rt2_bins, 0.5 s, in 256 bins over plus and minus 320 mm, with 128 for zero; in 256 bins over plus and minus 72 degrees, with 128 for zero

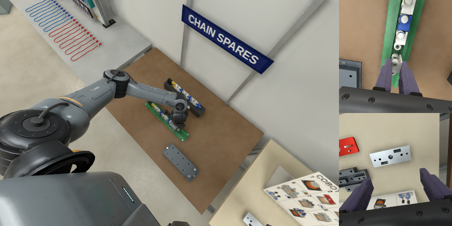R 340 -486 187, 0 0 -100, 0 100 0, 94. L 396 181 69, 0 0 -100, 100 3 0, 18. Base. Head 47 69. Camera 198 41 922, 25 27 -93, 73 -68 0

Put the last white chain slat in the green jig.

0 128 128 128 128 128 128 0 128 133 121 128 128 128 255 128 128 128 128 128
